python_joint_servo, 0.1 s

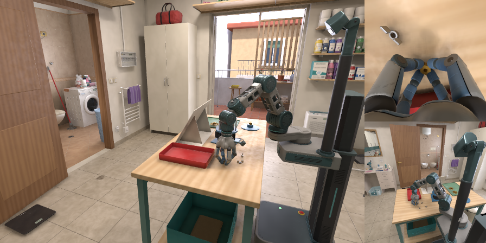R joints -36 -10 27 106 0 47 14, 464 370 20, 0 0 -100, 86 52 0, 16, tips 0 -17 157, 19 0 157, 0 17 156, -18 0 157. Torso joints 580. Base. Camera 291 1435 585, 36 -88 -29, -93 -38 -1
arm.servo_j([-0.625, -0.168, 0.466, 1.854, 0.002, 0.827, 0.249])
arm.gripper.move(0.016)
arm.move_thumb(0.000, -0.017, 0.157)
arm.move_index(0.019, 0.000, 0.157)
arm.move_middle(0.000, 0.017, 0.156)
arm.move_ring(-0.018, 0.000, 0.157)
torso.move(0.580)
base.move(0.000, 0.000, 0.000)

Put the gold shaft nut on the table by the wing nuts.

arm.servo_j([-0.625, -0.168, 0.473, 1.855, 0.002, 0.816, 0.249])
arm.gripper.move(0.001)
arm.move_thumb(0.000, 0.000, 0.147)
arm.move_index(-0.006, 0.004, 0.142)
arm.move_middle(0.000, -0.006, 0.143)
arm.move_ring(0.009, 0.004, 0.140)
